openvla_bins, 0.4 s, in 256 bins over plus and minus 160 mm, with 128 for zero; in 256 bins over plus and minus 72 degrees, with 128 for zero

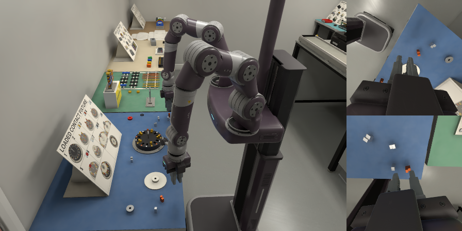R -30 -50 1500, 0 83 56, -24 -54 81, 26. L 12 251 975, 0 83 56, -92 21 -32, 14. Base. Camera 877, 0 -83 -56

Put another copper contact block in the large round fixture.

130 134 137 128 128 128 71 128 128 128 128 128 128 38 128 128 128
